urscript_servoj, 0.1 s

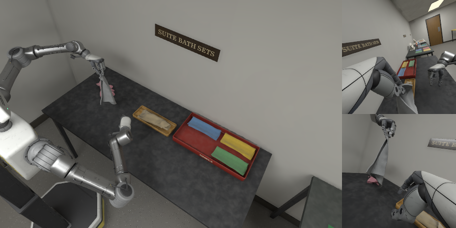R joints 15 62 -37 125 30 -24 47, 579 -201 184, 27 50 -82, 80 35 48, 27, tips 14 21 134, 16 81 136, 7 47 80, -11 43 71. L joints 85 55 -65 89 130 -47 -18, 693 45 416, -14 -45 -88, -44 83 -35, 0, tips 17 -40 135, 18 -57 136, 7 -48 68, -11 -46 60. Torso joints 782. Base. Camera -66 -941 1433, 56 31 -77, 54 -84 6
servoj([0.2532, 1.0751, -0.6450, 2.1879, 0.5310, -0.4174, 0.8193]) # right
rq_move(188) # right
set_thumb([0.014, 0.021, 0.134]) # right
set_index([0.016, 0.081, 0.136]) # right
set_middle([0.007, 0.047, 0.080]) # right
set_ring([-0.011, 0.043, 0.071]) # right
servoj([1.4807, 0.9582, -1.1258, 1.5466, 2.2665, -0.8176, -0.3110]) # left
rq_move(255) # left
set_thumb([0.017, -0.040, 0.135]) # left
set_index([0.018, -0.057, 0.136]) # left
set_middle([0.007, -0.048, 0.068]) # left
set_ring([-0.011, -0.046, 0.060]) # left
set_torso([0.782])
set_base([0.000, 0.000, 0.0000])

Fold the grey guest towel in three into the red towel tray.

servoj([0.2627, 1.0785, -0.6446, 2.1792, 0.6213, -0.3808, 0.8673]) # right
set_index([0.017, 0.081, 0.136]) # right
set_middle([0.007, 0.046, 0.080]) # right
servoj([1.4627, 0.9343, -1.0757, 1.5018, 2.3138, -0.9225, -0.3916]) # left
set_thumb([0.020, -0.065, 0.125]) # left
set_index([0.022, -0.034, 0.125]) # left
set_base([0.000, 0.000, 0.0001])
